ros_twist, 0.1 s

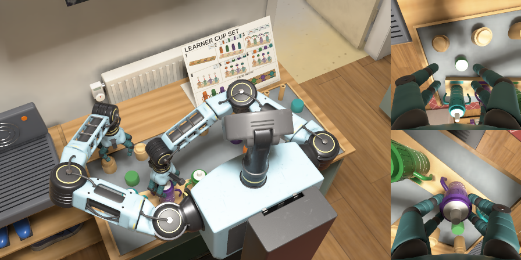R 321 159 129, 0 0 -100, -47 88 0, 40, tips 19 -28 130, 19 28 130, -19 26 130, -19 -27 130. L 501 260 176, 0 0 -100, -17 -99 0, 60, tips 19 38 131, 19 -39 131, -19 -38 131, -19 38 131. Base. Camera -359 343 1403, 54 -25 -81, -45 -89 -3

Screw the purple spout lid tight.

right_twist: {linear: {x: 0.004, y: 0.009, z: 0.009}, angular: {x: 0.05, y: 0.01, z: -0.08}}
right_gripper: {position: 0.025}
right_thumb: {thumb_x: 0.000, thumb_y: 0.000, thumb_z: 0.000}
right_index: {index_x: 0.000, index_y: 0.000, index_z: 0.000}
right_middle: {middle_x: 0.000, middle_y: 0.000, middle_z: 0.000}
right_ring: {ring_x: 0.000, ring_y: 0.000, ring_z: 0.000}
left_twist: {linear: {x: 0.000, y: 0.000, z: 0.000}, angular: {x: 0.00, y: 0.00, z: 0.00}}
left_gripper: {position: 0.060}
left_thumb: {thumb_x: 0.000, thumb_y: 0.000, thumb_z: 0.000}
left_index: {index_x: 0.000, index_y: 0.000, index_z: 0.000}
left_middle: {middle_x: 0.000, middle_y: 0.000, middle_z: 0.000}
left_ring: {ring_x: 0.000, ring_y: 0.000, ring_z: 0.000}
cmd_vel: {linear: {x: 0.000, y: 0.000}, angular: {z: 0.00}}
